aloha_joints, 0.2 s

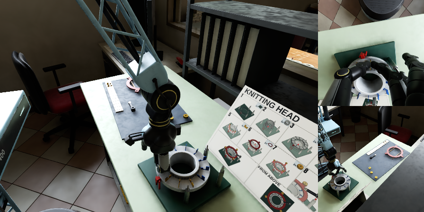R joints 26 34 18 121 -22 28 -81, 598 -103 98, 0 0 -100, 0 100 0, 0, tips 0 -12 175, 30 95 176, 0 7 177, -30 95 176. Torso joints 580. Base. Camera 476 -516 632, 23 79 -57, 96 -28 0
[0.450, 0.588, 0.315, 2.115, -0.382, 0.490, -1.418, 0.00, 0.000, -0.012, 0.175, 0.030, 0.095, 0.176, 0.000, 0.007, 0.177, -0.030, 0.095, 0.176, 0.580, 0.000, 0.000, 0.000]

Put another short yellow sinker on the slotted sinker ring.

[0.447, 0.594, 0.311, 2.115, -0.386, 0.484, -1.415, 0.00, 0.000, -0.003, 0.171, 0.030, 0.094, 0.176, 0.000, -0.009, 0.170, -0.030, 0.095, 0.176, 0.580, 0.000, 0.000, 0.000]
